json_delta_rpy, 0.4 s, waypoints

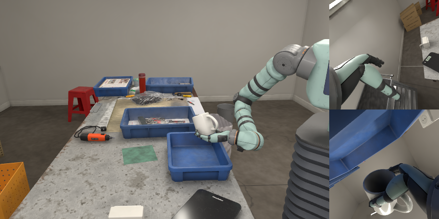R 244 -480 165, -30 -95 13, 94 -31 -11, 76, tips 12 -5 104, 19 86 105, 4 80 106. L 406 -2 586, 0 0 -100, -100 0 0, 81, tips 13 10 103, 18 -89 104, 3 -90 105. Camera 1089 109 630, -67 -66 -34, -70 72 -2

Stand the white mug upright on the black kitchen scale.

{"right": {"position": {"x": 5.8, "y": 8.0, "z": 2.4}, "rotation": {"roll": 22.4, "pitch": -2.1, "yaw": -4.6}, "grip": 0.75, "thumb": {"thumb_x": 1.0, "thumb_y": 36.0, "thumb_z": 0.0}, "index": {"index_x": -0.9, "index_y": -15.7, "index_z": 3.1}, "middle": {"middle_x": -0.1, "middle_y": -15.2, "middle_z": -1.3}}, "left": {"position": {"x": -0.2, "y": 0.3, "z": 0.1}}}
